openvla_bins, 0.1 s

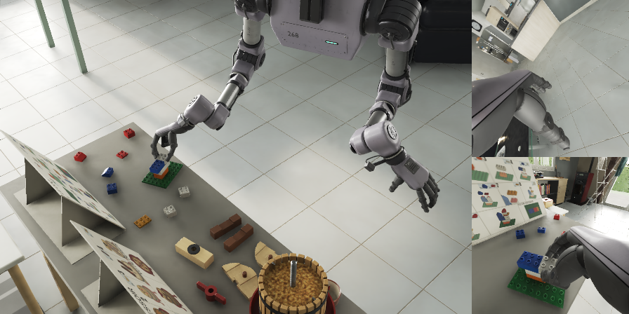R -254 -1 1786, -17 96 21, -91 -24 33, 26, tips 15 27 124, 22 68 125, 5 68 125, -12 43 56, -28 40 51. L 515 120 1516, 20 66 72, -72 -40 56, 96, tips 15 12 123, 26 -105 124, 5 -106 125, -16 -106 122, -40 -102 103. Base. Camera 1212, -5 -76 -65

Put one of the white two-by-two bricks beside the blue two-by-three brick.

128 127 127 128 128 128 29 128 125 130 128 130 129 128 129 129 128 128 128 128 128 128 128 128 128 128 128 128 255 128 128 128 128 128 128 128 128 128 128 128 128 128 128 128 128 128 128
